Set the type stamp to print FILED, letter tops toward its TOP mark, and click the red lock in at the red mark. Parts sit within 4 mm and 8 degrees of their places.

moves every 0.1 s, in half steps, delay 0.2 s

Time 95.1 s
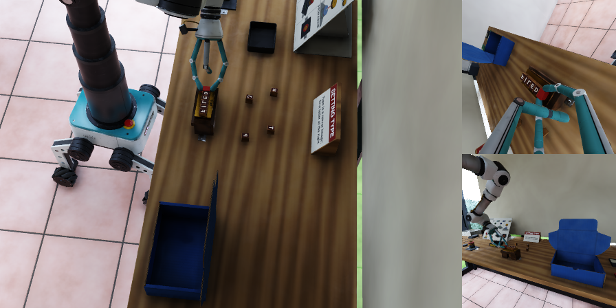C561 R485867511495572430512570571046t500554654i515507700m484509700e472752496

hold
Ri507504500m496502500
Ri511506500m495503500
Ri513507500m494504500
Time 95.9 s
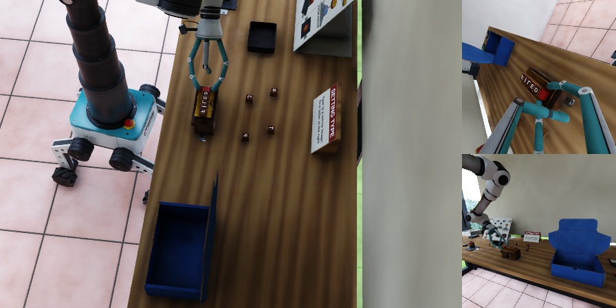C561 R484867511495572430512570571057t500554654i524512700m479512700e472752496

Ri498500500
Ri503501500
hold
Ri502501500
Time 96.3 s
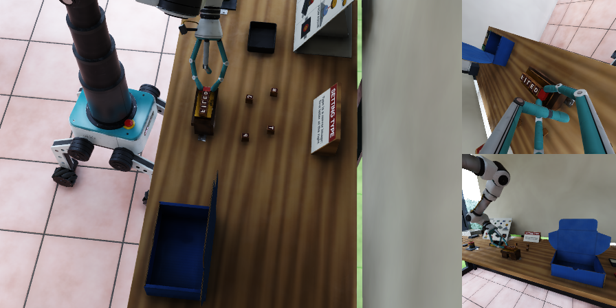C561 R484867511495572430512570571050t500554654i516510700m481510700e472753496

hold
Rm500501499
hold
R499496502510498500500e489498467
R500488503532496501500e466496411
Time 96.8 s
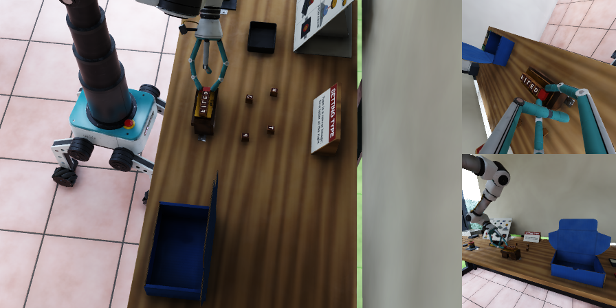C561 R484867511495572430512570571052t500554654i519511700m481511699e472753496

R502482501546496501500e448488375
R503480500550496502500e441482375
R502486501539496501500e453484411
R502490504523498499500
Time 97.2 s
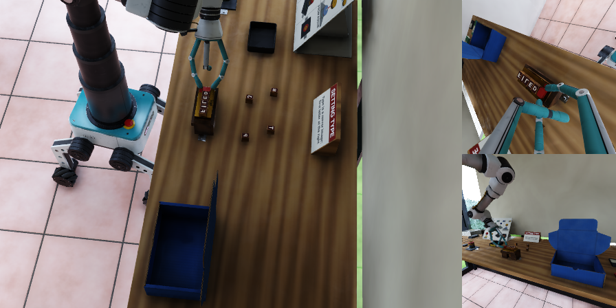C561 R485866513495583444510556582052t500554654i519511700m481511699e468752485

hold
hold
hold
hold
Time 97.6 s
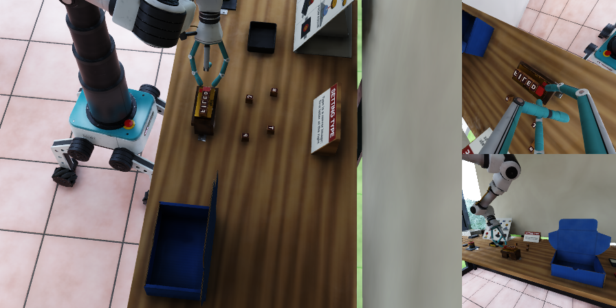C561 R485865513496590456509544589052t500554654i519511700m481511699e462749473

Rt500491512i508504500m492504501
Rt500483519
Rt500482518m494503500
Rt500480517
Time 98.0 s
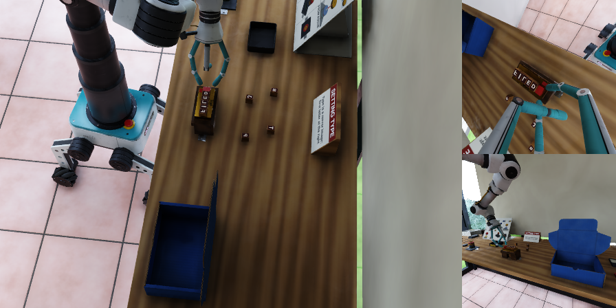C561 R485865513496590456509544589055t500548662i523513700m477513700e462749474

Rt500479516
Rt500478514
Rt500476512
Rt500479510
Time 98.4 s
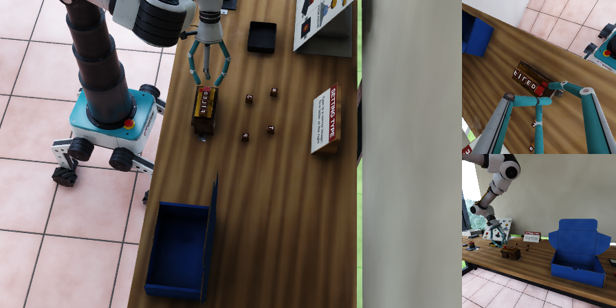C561 R485865513496590456509544589044t500523684i527515700m473515699e462749473

Rt500486507
hold
hold
hold
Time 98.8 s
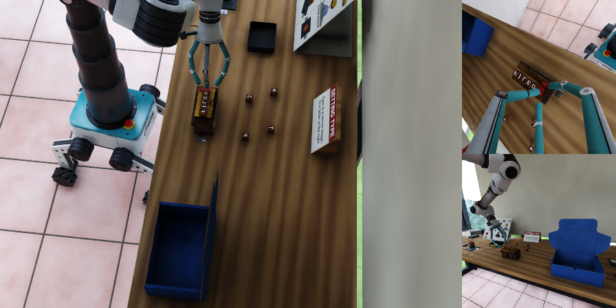C561 R485865513496590456509544589032t500495699i527515700m473515699e462749473

R498506503
R498516503
R498520503
R499520502
R498520503
R499524502t500500501
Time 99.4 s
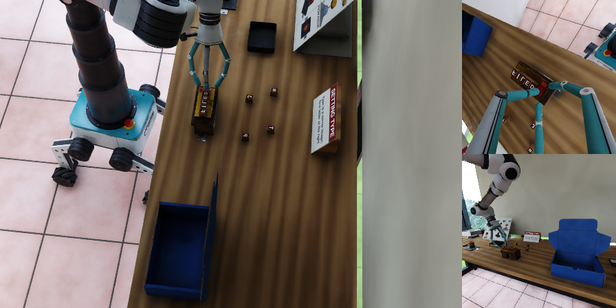C561 R485867513496590456509544589032t500494699i527515700m473515699e462751474

R497530500t500502501
R498536499t500505501e493538492
R498540496t500509501e489544487
R498542493t500510501e486546482
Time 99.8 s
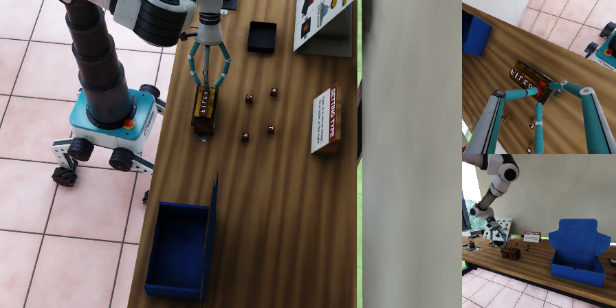C561 R485868514496589455509545589035t500490699i527515700m473515699e463752475

Rt500510501e486538482
Rt500513500
Rt500515498
R497542488t500519495
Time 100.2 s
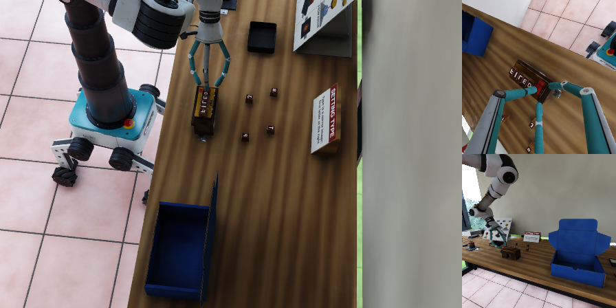C561 R485868515497588453510547588036t500488701i527515700m473515699e463756475

R497532488t500522493
R497520490t500523492
R496506495t500522492
R498494499t500520493
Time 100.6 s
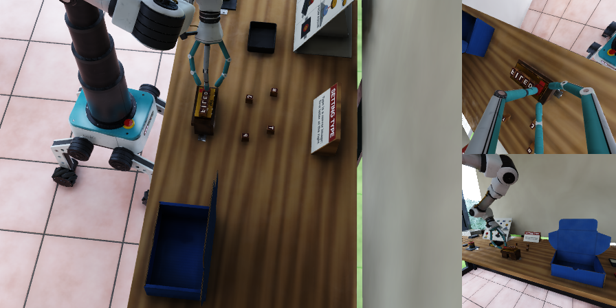C561 R485868514496588453510547587034t500491700i527515700m473515699e462756474

R498486503t500517494
R497482508t500509498
R497482508t500491504
Rt500484506
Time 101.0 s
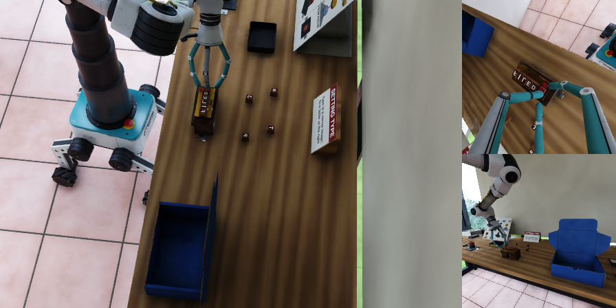C561 R485867513496589455509545589034t500508694i527515700m473515699e461755472

R498494503t500487504
hold
hold
Rt500499500
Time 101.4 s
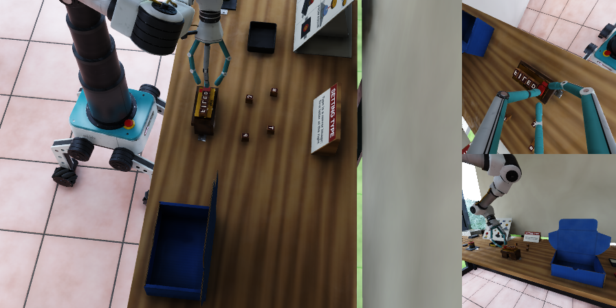C561 R485865514496590456509544589031t500496699i527515700m473515699e461753471

hold
Rt500514494i491495500m509495500
Rt500525489
Rt500524488
Rt500523486
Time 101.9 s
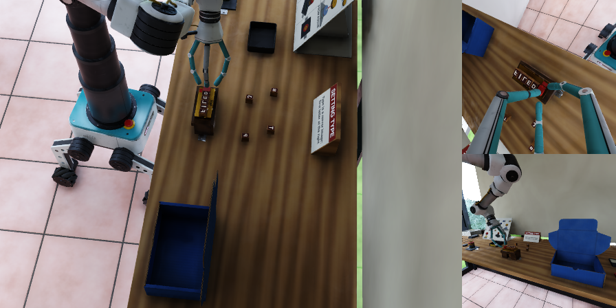C561 R485865513496590456509544589023t500503696i522512700m478513699e461753471

Rt500521484
Rt500520483
Rt500519482
Rt500514484
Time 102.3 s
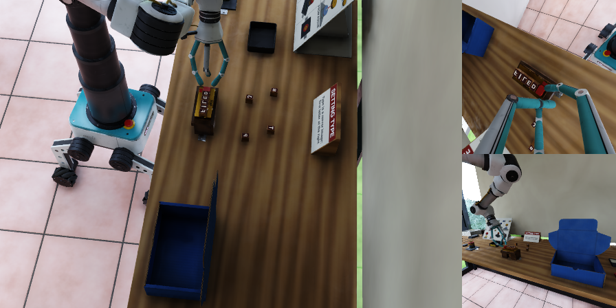C561 R485865513496590456509544589038t500536675i518510700m482510699e461753471

Rt500508487
hold
hold
hold
